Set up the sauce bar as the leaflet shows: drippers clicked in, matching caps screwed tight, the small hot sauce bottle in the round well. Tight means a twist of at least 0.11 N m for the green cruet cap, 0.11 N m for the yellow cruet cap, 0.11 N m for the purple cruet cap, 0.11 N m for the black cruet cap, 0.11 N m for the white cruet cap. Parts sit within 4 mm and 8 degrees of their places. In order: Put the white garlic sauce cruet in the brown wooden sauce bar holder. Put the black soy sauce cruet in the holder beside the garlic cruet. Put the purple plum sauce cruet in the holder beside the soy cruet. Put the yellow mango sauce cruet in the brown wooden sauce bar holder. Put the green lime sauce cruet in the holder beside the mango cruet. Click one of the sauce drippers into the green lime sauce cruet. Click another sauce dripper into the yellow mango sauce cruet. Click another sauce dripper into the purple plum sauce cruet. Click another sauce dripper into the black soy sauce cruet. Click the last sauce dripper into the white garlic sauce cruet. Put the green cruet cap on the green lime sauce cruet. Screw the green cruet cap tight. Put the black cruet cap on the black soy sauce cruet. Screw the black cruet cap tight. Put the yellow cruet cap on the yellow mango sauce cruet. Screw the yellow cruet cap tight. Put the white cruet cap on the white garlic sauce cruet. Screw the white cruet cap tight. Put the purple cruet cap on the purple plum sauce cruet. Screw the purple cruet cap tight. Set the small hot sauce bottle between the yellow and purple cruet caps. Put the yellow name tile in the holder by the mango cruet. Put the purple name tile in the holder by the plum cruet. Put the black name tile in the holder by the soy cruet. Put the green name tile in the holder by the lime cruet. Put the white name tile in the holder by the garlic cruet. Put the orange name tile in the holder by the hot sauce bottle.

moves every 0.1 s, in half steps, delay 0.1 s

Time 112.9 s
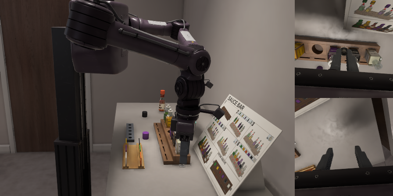C516 R531597425500600500476500403051e468502397 L549603526501600500509500400011e541506595

L463468415e499462410
L466470423e493466415
L470480437e491478432
L479488453498502501500e491490449
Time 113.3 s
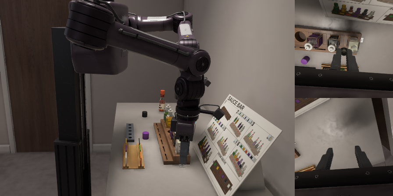C516 R531597425500600500476500403051e468502397 L541595505501600500508500400011e541496571

L488504474
L496512491
L497512500
hold
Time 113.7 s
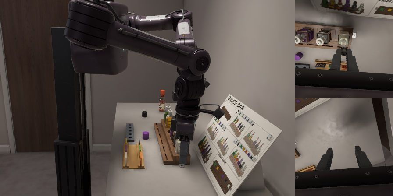C516 R531597425500600500476500403051e468502397 L539597500500600500508500400011e540498567

hold
hold
hold
hold
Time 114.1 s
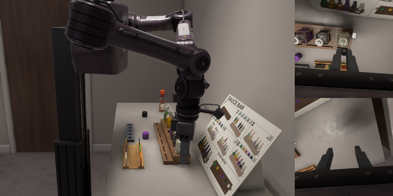C516 R531597425500600500476500403051e468502397 L539597499500600500508500400011e540498567

L498498504
hold
hold
hold
L498522504
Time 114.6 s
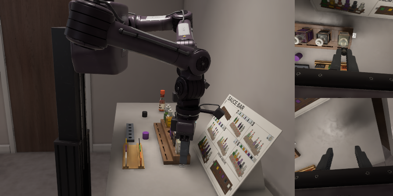C516 R531597425500600500476500403051e468502397 L539597500500600500508500400011e540498568

L498544504
L498546504
L500534503
L497526502
